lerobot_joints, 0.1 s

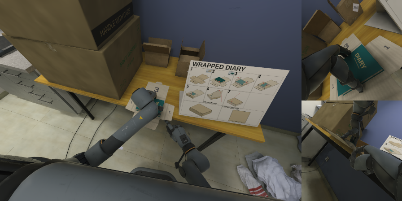R joints -30 25 -37 114 17 8 -14, 400 -62 692, 60 39 -70, 59 38 71, 0, tips 35 77 94, 29 110 121, 6 41 64, -13 38 59. L joints 7 15 -38 115 -8 -81 33, 504 70 771, 2 6 -100, -99 16 -1, 96, tips 17 15 121, 29 -105 124, 6 -103 125, -18 -103 122. Torso joints 584. Base. Head 9 53. Camera 122 11 1330, 59 9 -80, 15 -99 0
{"right_j1.pos": -29.8, "right_j2.pos": 25.3, "right_j3.pos": -37.1, "right_j4.pos": 113.8, "right_j5.pos": 16.7, "right_j6.pos": 7.7, "right_j7.pos": -14.1, "right_grip.pos": 0, "right_thumb_x.pos": 35.0, "right_thumb_y.pos": 77.4, "right_thumb_z.pos": 94.3, "right_index_x.pos": 29.5, "right_index_y.pos": 109.8, "right_index_z.pos": 121.1, "right_middle_x.pos": 5.6, "right_middle_y.pos": 40.6, "right_middle_z.pos": 64.3, "right_ring_x.pos": -13.0, "right_ring_y.pos": 37.5, "right_ring_z.pos": 59.3, "left_j1.pos": 7.1, "left_j2.pos": 14.7, "left_j3.pos": -38.2, "left_j4.pos": 115.2, "left_j5.pos": -7.5, "left_j6.pos": -81.4, "left_j7.pos": 33.2, "left_grip.pos": 100, "left_thumb_x.pos": 16.8, "left_thumb_y.pos": 14.8, "left_thumb_z.pos": 121.0, "left_index_x.pos": 28.9, "left_index_y.pos": -104.7, "left_index_z.pos": 123.6, "left_middle_x.pos": 5.6, "left_middle_y.pos": -103.0, "left_middle_z.pos": 125.1, "left_ring_x.pos": -17.6, "left_ring_y.pos": -103.2, "left_ring_z.pos": 122.3, "t1.pos": 583.9, "forward.pos": 0.0, "left.pos": 0.0, "turn_left.pos": 0.0, "pan.pos": 8.6, "tilt.pos": 53.3}

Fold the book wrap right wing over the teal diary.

{"right_j1.pos": -31.2, "right_j2.pos": 25.1, "right_j3.pos": -36.2, "right_j4.pos": 117.6, "right_j5.pos": 15.7, "right_j6.pos": 3.6, "right_j7.pos": -13.8, "right_grip.pos": 0, "right_thumb_x.pos": 34.9, "right_thumb_y.pos": 77.4, "right_thumb_z.pos": 94.3, "right_index_x.pos": 29.9, "right_index_y.pos": 109.8, "right_index_z.pos": 121.0, "right_middle_x.pos": 5.6, "right_middle_y.pos": 40.6, "right_middle_z.pos": 64.2, "right_ring_x.pos": -13.1, "right_ring_y.pos": 37.2, "right_ring_z.pos": 60.1, "left_j1.pos": 6.8, "left_j2.pos": 14.9, "left_j3.pos": -38.5, "left_j4.pos": 115.0, "left_j5.pos": -8.0, "left_j6.pos": -80.6, "left_j7.pos": 33.4, "left_grip.pos": 91, "left_thumb_x.pos": 15.5, "left_thumb_y.pos": -6.3, "left_thumb_z.pos": 124.0, "left_index_x.pos": 28.9, "left_index_y.pos": -84.6, "left_index_z.pos": 127.6, "left_middle_x.pos": 3.6, "left_middle_y.pos": -86.0, "left_middle_z.pos": 125.1, "left_ring_x.pos": -16.6, "left_ring_y.pos": -96.1, "left_ring_z.pos": 124.2, "t1.pos": 583.7, "forward.pos": 0.0, "left.pos": 0.0, "turn_left.pos": 0.0, "pan.pos": 8.6, "tilt.pos": 53.3}
